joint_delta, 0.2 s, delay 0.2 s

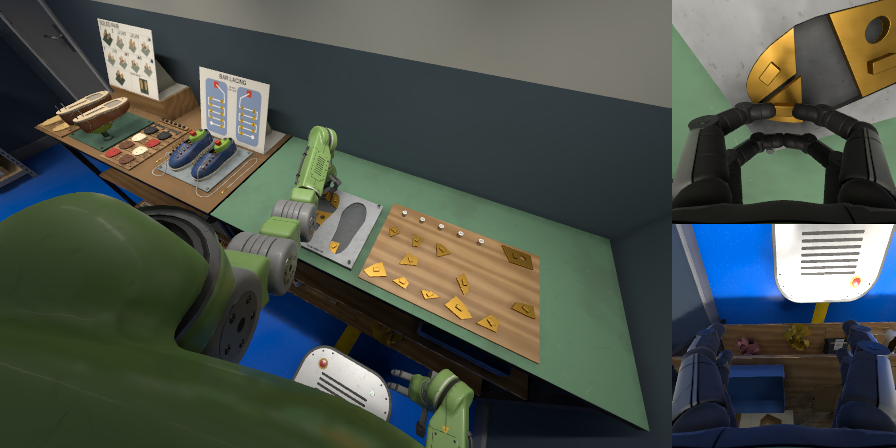R joints -5 -47 12 118 149 100 64, 189 -188 686, 0 0 -100, 0 100 0, 126, tips 18 -74 147, 18 74 147, -18 74 147, -18 -74 147. L joints 16 45 6 49 138 120 98, 647 367 853, 4 3 -100, -91 42 -2, 14, tips 18 15 130, 18 -16 130, -18 -6 129, -18 6 129. Torso joints 698. Base. Head 27 54. Camera 97 34 1535, 52 26 -81, 46 -89 0

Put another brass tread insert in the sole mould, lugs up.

Ri500500500m500500500r500500500 L499520479475519467517486t500489494i500518490m500515490r500485490 B500500500
